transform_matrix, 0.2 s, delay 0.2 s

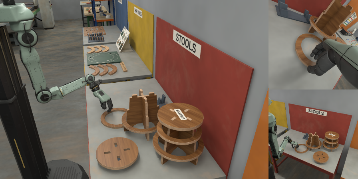R 506 95 47, 1 3 -100, 74 -67 -1, 39, tips 20 27 149, 31 85 150, 8 85 150, -13 48 79. Base. Camera 636 -1380 976, 6 88 -46, 100 -7 -2
matrix: 0.670 0.742 0.013 0.506 0.741 -0.670 0.035 0.095 0.035 -0.014 -0.999 0.047; gripper: 0.039; thumb: 0.020 0.027 0.149; index: 0.031 0.085 0.150; middle: 0.008 0.085 0.150; ring: -0.013 0.048 0.079
base: 0.000 0.000 0.000

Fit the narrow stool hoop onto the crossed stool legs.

matrix: 0.671 0.742 0.012 0.506 0.741 -0.670 0.035 0.094 0.034 -0.015 -0.999 0.021; thumb: 0.020 0.027 0.148; middle: 0.008 0.084 0.150; ring: -0.013 0.048 0.078
